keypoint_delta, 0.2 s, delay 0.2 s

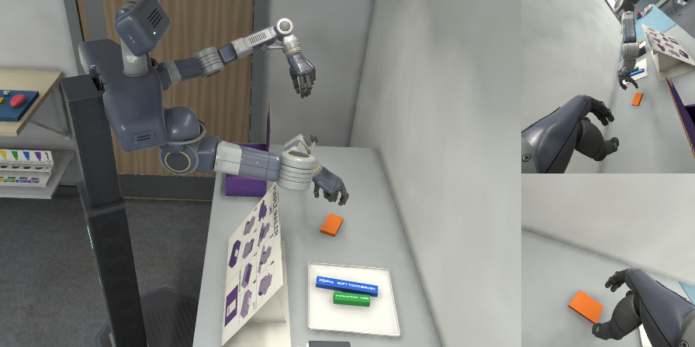R 276 1061 1301, 7 99 13, 94 -2 -35, 69, tips 15 4 125, 24 89 126, 6 89 126, -10 40 66, -21 39 59. L 182 834 1627, 17 98 -11, -44 17 88, 29, tips 15 -25 124, 24 -69 125, 7 -69 125, -10 -40 66, -22 -40 59. Base. Camera 2001, 2 60 80, 100 -4 0

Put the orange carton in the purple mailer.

R538557521493501474478504463t500500500i500500500m500500500r500500500l500500500 L500502501502500495498501503t500500500i500500500m500500500r500500500l500500500 B500500500
